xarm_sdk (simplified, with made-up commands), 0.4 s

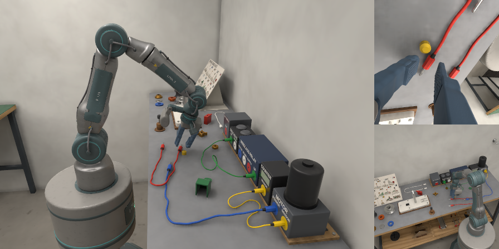R 369 146 46, -32 20 -93, -94 -14 30, 34. Base. Camera 425 -893 586, -2 92 -40, 100 2 0
arm.set_servo_cartesian([368.5, 145.6, 46.2, 162.2, 13.5, -86.1])
arm.set_gripper_position(323)
base.move(0.0, 0.0, 0.0)

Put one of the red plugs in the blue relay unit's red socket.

arm.set_servo_cartesian([365.0, 148.0, 18.0, 162.1, 13.5, -85.6])
